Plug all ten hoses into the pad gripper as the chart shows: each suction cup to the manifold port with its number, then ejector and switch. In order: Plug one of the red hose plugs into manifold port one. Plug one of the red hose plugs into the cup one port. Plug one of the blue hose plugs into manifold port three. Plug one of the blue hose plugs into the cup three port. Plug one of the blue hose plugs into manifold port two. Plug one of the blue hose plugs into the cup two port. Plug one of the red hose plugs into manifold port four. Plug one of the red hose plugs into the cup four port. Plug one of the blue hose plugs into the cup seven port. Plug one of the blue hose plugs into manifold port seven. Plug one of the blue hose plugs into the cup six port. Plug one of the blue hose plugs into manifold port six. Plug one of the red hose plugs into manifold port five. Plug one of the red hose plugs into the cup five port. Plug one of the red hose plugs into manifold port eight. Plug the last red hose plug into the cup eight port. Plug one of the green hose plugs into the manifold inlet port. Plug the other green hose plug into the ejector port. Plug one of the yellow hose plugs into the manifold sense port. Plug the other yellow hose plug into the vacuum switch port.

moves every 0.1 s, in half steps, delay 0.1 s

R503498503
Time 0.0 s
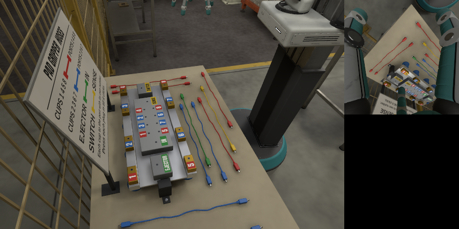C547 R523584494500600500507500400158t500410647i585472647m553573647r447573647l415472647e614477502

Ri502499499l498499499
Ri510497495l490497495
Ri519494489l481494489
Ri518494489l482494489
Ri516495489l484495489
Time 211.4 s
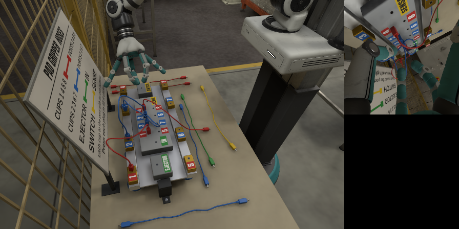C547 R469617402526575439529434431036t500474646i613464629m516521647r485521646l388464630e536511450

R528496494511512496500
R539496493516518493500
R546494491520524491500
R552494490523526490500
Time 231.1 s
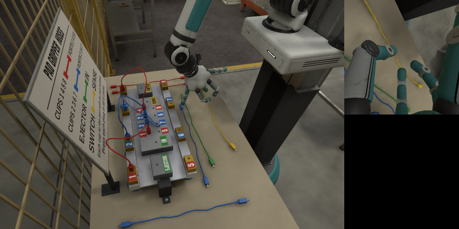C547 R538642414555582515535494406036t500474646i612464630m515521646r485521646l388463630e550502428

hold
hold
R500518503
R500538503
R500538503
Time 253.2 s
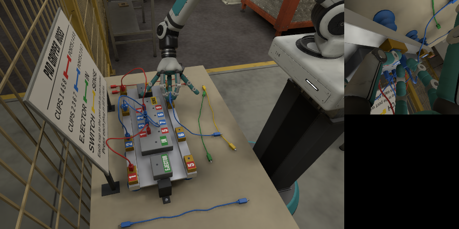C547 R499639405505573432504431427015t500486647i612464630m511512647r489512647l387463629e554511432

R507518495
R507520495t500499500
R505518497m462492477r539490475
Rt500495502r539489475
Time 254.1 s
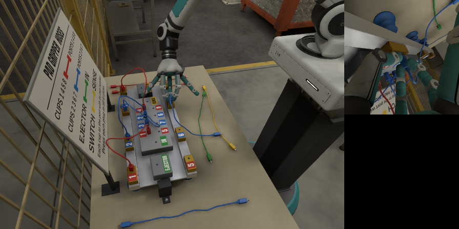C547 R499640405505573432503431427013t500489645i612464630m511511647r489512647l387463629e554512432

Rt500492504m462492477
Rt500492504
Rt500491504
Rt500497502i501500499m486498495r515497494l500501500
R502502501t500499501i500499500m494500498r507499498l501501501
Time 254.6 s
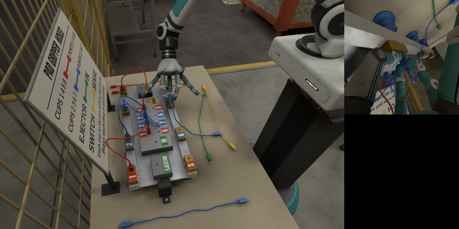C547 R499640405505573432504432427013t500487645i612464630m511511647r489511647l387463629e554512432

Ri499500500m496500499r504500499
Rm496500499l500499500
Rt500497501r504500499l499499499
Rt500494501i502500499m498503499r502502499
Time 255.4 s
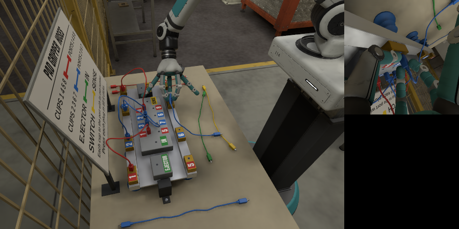C547 R499640405505573432503432427022t500486643i612464630m514516646r486516647l389464631e554512432

Rt500486505i504499496m500504500l498499498
Rt500485506i504499496m500501500r500501500l498499498
Rt500484506m500499500r500499500
Rt500483507i504498496
R503502503t500478507i504498496m501501500r498501500
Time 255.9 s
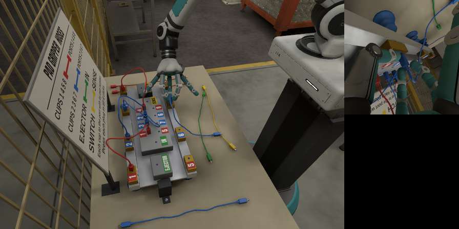C547 R499639404505573432504432427027t500483643i610465632m514520647r486520647l387463629e554511432

R503500503t500476507
R503494503t500475507i502499498
R503486503t500476507m501501500
R502474507t500478506i501500499
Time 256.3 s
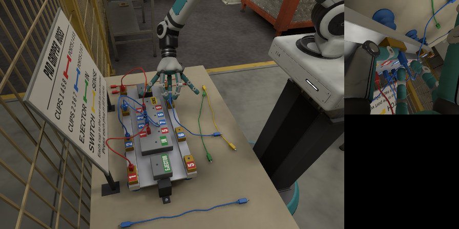C547 R499638405505573432503432427035t500475645i612463630m515521647r485521647l387463629e554511432

R501456511t500482505
R502442517t500489503
R502434523t500507499
R501434524t500516497
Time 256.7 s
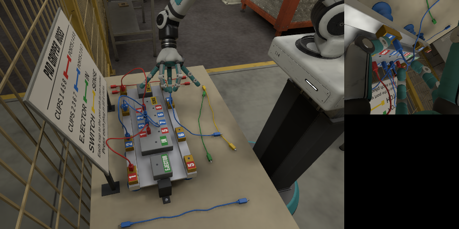C547 R499628407505573432503432427048t500456651i613463629m515521647r484521647l387463629e559505432

R500434526t500516496
R499448520
R501474511
hold
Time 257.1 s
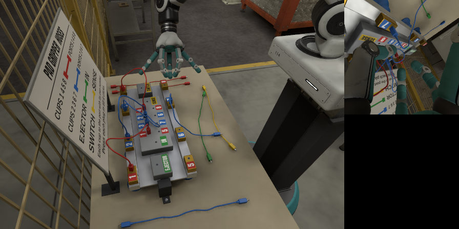C547 R498616412505574432503432427037t500473647i613463629m515521647r484521647l387463629e565499432

hold
hold
hold
R508498496503502497500
R512498492507506495500
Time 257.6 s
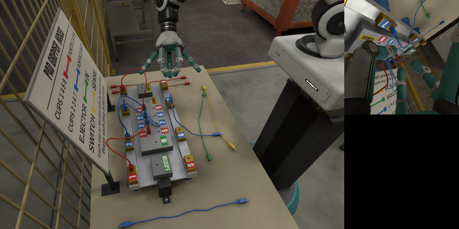C547 R498616412505573432503432427037t500473647i613463629m515521647r484521647l387463629e565499432

R520496485512510492500
R528496481517514488500
R536496478521518484500
R540496473525520482500
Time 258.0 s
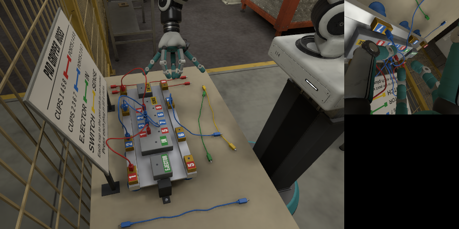C547 R502616409505578438494438422037t500473647i613463629m515521647r484521647l387463629e568495429

R540496473526522480500
R538496472526522480500
R538496472525520482500
R540496473525520482500
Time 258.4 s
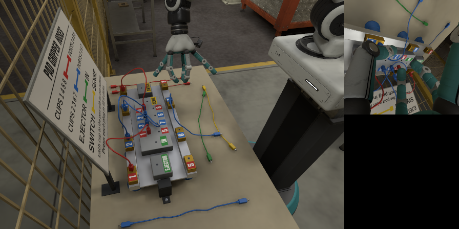C547 R510616404509587452473456414037t500473647i613463629m515521647r484521647l387463629e575489422

R539498475524520480500
R539500475524520480500
R536504475525520479500
R535508477526522480500
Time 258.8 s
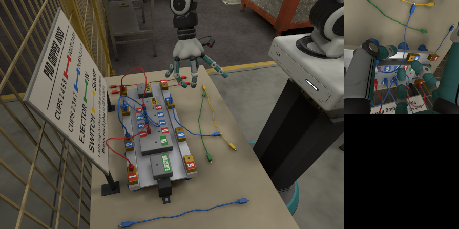C547 R518616398515593467455477414037t500473647i613463629m515521647r484521647l387463629e580485416

R530516478525522482500
R529522480524520480500
R527528483524520480500
R525532485525520482500
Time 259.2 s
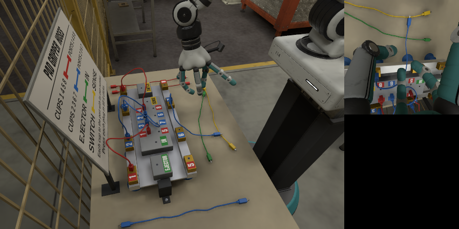C547 R525619394525595481440500420037t500473647i613463629m515521647r484521647l387463629e579486410

R525534485525522482500
R524534483524522480500
R524534483524520480500
R525534485526520480500
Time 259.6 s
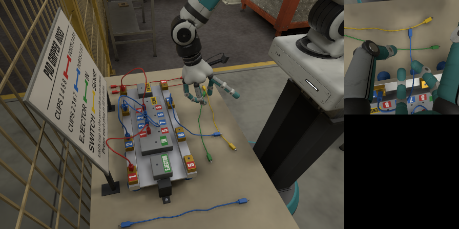C547 R530627390537593493430523432037t500473647i613463629m515521647r484521647l387463629e572491405

R525534485525520482500
R524536483524522480500
R525536485524522480500
R524534486525520482500
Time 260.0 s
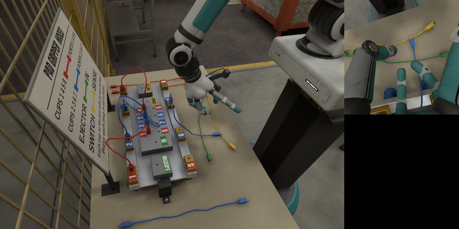C547 R535634386550587504426545450037t500473647i613463629m515521647r484521647l387463629e564499399

R524534486525520482500
R525536485524520480500
R525540485522520482500
R525542485521518484500
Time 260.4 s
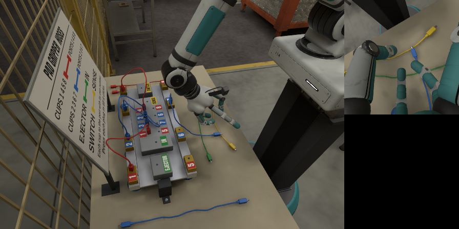C547 R540642383563577510428563471037t500473647i613463629m515521647r484521647l387463629e556509393

R524546486516514487500
R522548489511510493500
R515540494505506497500
R507528498
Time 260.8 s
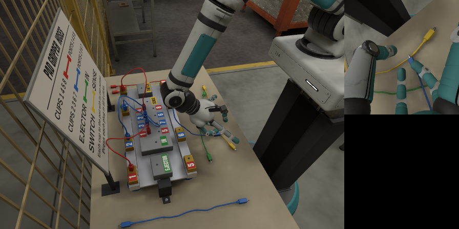C547 R545652380571569512432573488037t500473647i613463629m515521647r484521647l387463629e550520388

R502514501
hold
hold
hold
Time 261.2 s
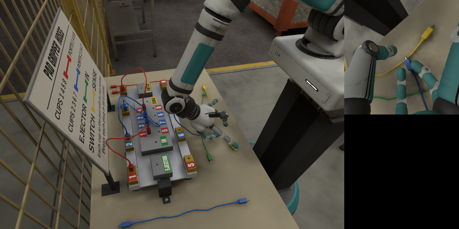C547 R546656379572568512433573489037t500473647i613463629m515521647r484521647l387463629e548524388

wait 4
R501510506500500497500
R502520507500498497500
R503526505
R502524501
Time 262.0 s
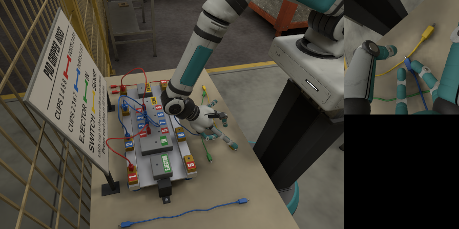C547 R546658380573567512434574488037t500473647i613463629m515521647r484521647l387463629e547526388

R502518501500500500500
R500508503t500502500m499499500r501498500
R500506503t500505500m497497501r503497501
R500508503t500505500m497498501r503498501
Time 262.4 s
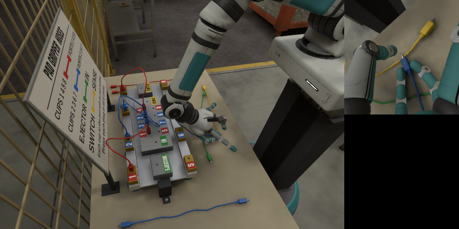C547 R546661380573567513434574488034t500474647i613463629m515519646r484519646l387463629e546529387

Rt500505500m496498501r504498501
Rt500505500r505498500
Rt500505500m499503500r501502500
Rt500505500r501503500
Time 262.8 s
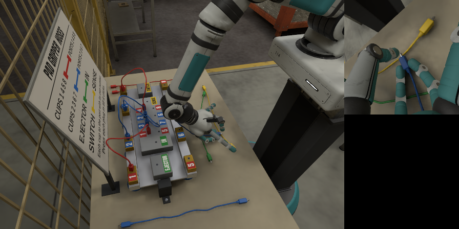C547 R545662379573568513433574488022t500480647i613463629m513514647r487514647l387463629e546530387

Rt500505500
Rt500505500
Rt500505500
Rt500505500
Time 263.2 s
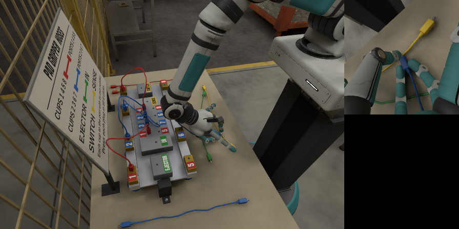C547 R546662380573568513433574488019t500486647i613463629m513514646r487514646l387463629e546530387

Rt500505500
Rt500506499
Rt500502499m499503501r502501500
Rt500501498i499500501m498501500r503500499l501500501
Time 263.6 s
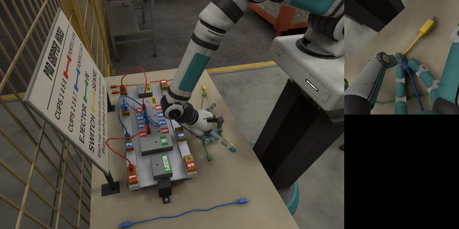C547 R546662380573568513433574488014t500493647i613463629m513514646r487514646l387463629e546530387

Rt500498499m497500500
Rt500495500m496499500r504499500
Rt500492502m496498501r504498501
R503498503m495498501r505498501
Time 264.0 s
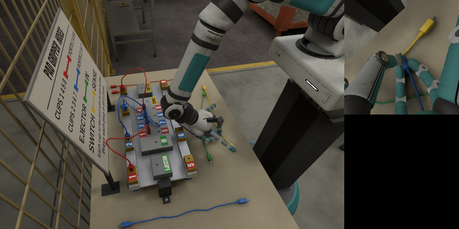C547 R546662380573568513433574488014t500492645i613463629m513513646r487513646l388463629e546530387

R503494503t500496501i500500499m494498500r505499500
R503488503t500499500r506499499
R502476501i501500499m493499498r507499498
R500464503m492499498r508499498
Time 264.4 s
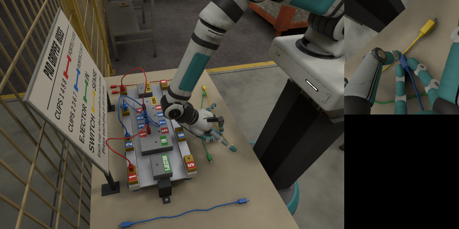C547 R546662380573567513434574488017t500486647i611464630m513512648r487512648l388463630e546529387

R500454503r509499497
R500452503m491498497
R502466501m490498497r510498497
Rm489498496r510498496
